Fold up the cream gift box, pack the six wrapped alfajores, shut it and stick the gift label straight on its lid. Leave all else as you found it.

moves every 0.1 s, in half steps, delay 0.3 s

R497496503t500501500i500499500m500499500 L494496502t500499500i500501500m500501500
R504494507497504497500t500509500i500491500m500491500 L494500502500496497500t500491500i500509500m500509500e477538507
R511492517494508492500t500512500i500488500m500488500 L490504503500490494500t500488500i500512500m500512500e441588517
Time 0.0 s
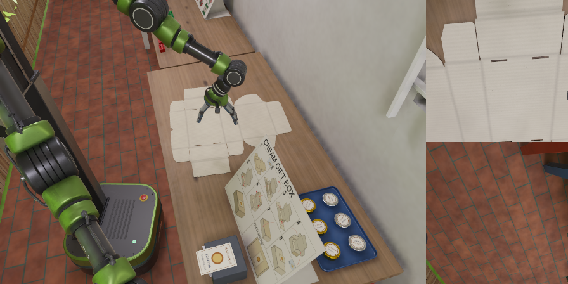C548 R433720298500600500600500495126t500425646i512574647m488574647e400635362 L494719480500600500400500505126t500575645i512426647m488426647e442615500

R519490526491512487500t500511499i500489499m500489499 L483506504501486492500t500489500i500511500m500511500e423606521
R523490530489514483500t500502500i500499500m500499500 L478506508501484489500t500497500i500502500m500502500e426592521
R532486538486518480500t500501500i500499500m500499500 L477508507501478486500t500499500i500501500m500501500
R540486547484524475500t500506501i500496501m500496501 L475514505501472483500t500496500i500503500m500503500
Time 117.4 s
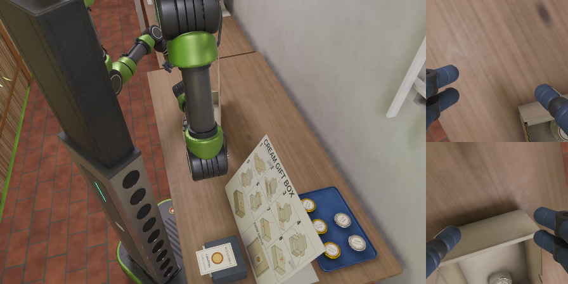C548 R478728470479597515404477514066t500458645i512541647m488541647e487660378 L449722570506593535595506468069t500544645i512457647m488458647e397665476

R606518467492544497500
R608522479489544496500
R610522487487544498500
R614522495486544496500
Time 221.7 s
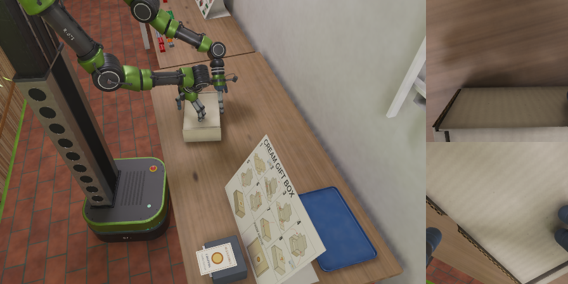C548 R464739514498600501582502443105t500440646i512562646m488561646e402655475 L501747542513599499491500400126t500574646i512427647m488427646e424643569

R497478500t500512500i500487500m500488500 L455406528496502477500t500489500i500511500m500512500
R497478500t500512500i500488500m500488500 L434418540494502468500t500489500i500511500m500512500
R498478501t500512500i500488500m500488500 L421428546494502463500t500489500i500511500m500512500
R498480501t500512500i500488500m500488500 L415430549495502460500t500489500i500512500m500512500
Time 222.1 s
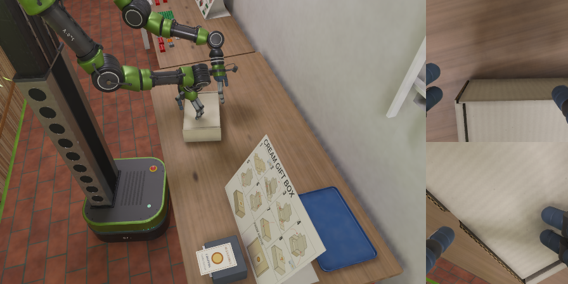C548 R463736513497600501582503443070t500456646i512543646m488543647e401655475 L501730543518598498491499400094t500557646i512445647m488446647e406653572

R498480501t500511500i500488500m500489500 L417432547496502459500t500489500i500512500m500512500
R499480498t500506498i500495499m500495499 L421436546497502460500t500489500i500512500m500512500
R499484498t500502500i500498500m500498500 L444454532499502472500t500488500i500511500m500506500
Rt500505499i500496499m500496499 L470474518t500495500i500505500m500505500
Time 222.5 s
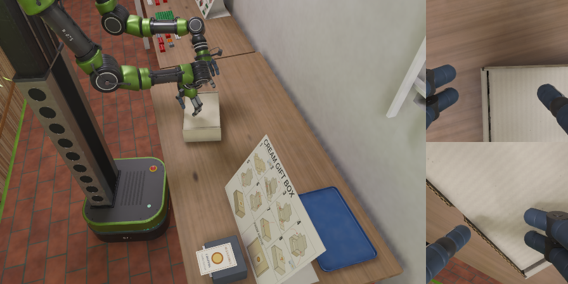C548 R463733514497600501582503443045t500469646i512531647m488531647e401655475 L490719550536593494490498401069t500545646i512457647m488459647e386658575

Rt500513497i500490498m500490498 L491492505500500494500t500495500i500505500m500504500
Rt500501500i500499500m500499500 Lt500495498i500504499m500505499
R500500500i500502501m500501501 Lt500497500i500502500m500502500
Lt500499500
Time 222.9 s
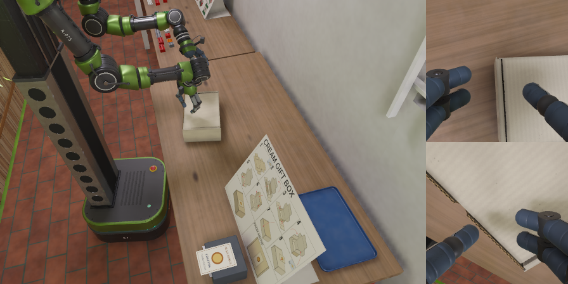C548 R463730513497600501582503443032t500476645i512524646m488525646e400655474 L480710557552585492488498401046t500532646i512469647m488469647e367660575

Rt500497501
L494498500
R496498501 L494498500
L496498498
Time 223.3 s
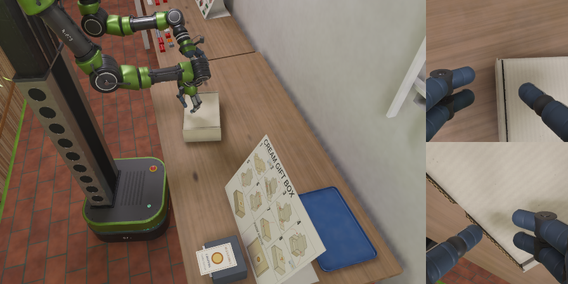C548 R464731514497600501582503443028t500477645i512523646m488522646e400655474 L480710557553585492488498401039t500529645i512472647m488472646e366660575

hold
hold
hold
B501498499
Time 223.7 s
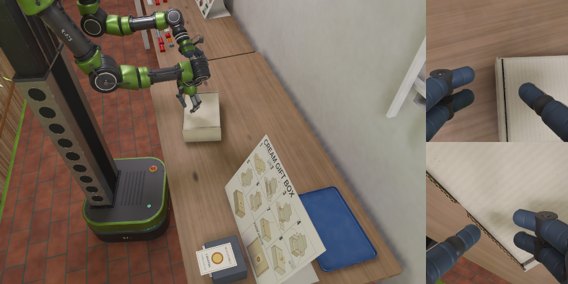C548 R463730514497600501582503443029t500476645i512523646m488522646e400656474 L479710557553585492488498401040t500529645i512472647m488472647e366660575

B503493494
B508485488
L500500494500500500500 B512477481
B516469474
B519461467
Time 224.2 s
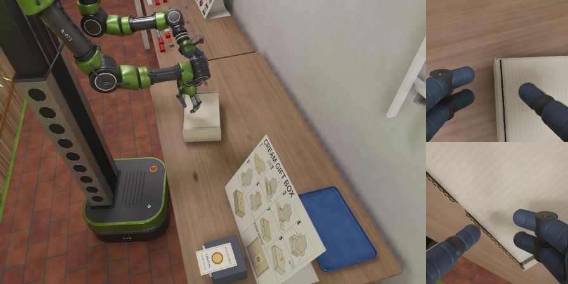C548 R464730511497600501581503442029t500476645i512523646m488522646e401655471 L480710554553585491487498401040t500529645i512472647m488472647e368660572

B523454462
B525448458
B527444455
B528441452
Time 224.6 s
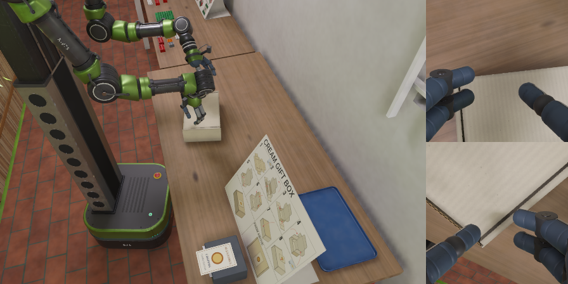C548 R470730491497600501577503437029t500476645i512523646m488522646e403655457 L489710533552585488480498402040t500529645i512472647m488472647e378660560

B529439449
B530437448
B530437449
B529439450
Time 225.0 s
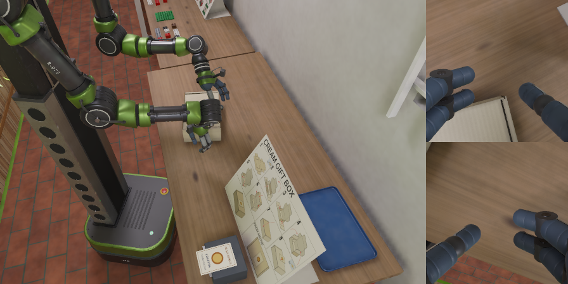C548 R476730452498600502568503427029t500476645i512523646m488522646e406656427 L501710490550585481467498406040t500529645i512472647m488472647e394660533

B528441451
R496498501 B527445454
B524450459
B521456464
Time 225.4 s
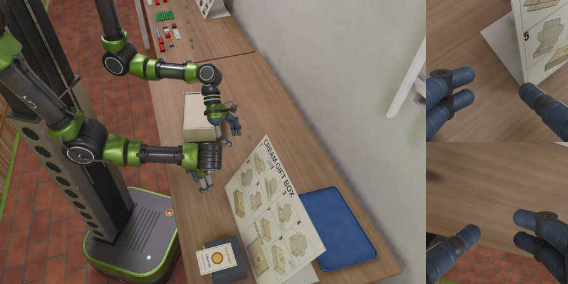C548 R477731407498600502556503417029t500476645i512523646m488522646e404656393 L508710441546585474453498412040t500529645i512472647m488472647e408660499

B519462469
B516470475
B511478481
B507486488
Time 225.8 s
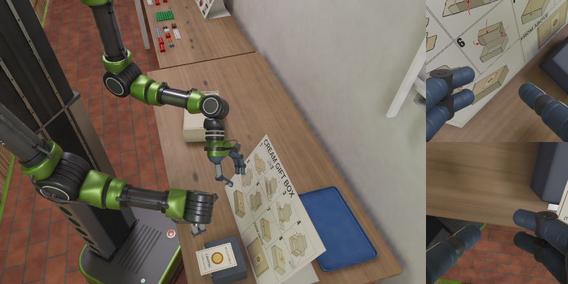C548 R473731369498600503545503411029t500476645i512523646m488522646e398656366 L507710399543585468442498418040t500529645i512472647m488472647e416659471

hold
hold
hold
hold
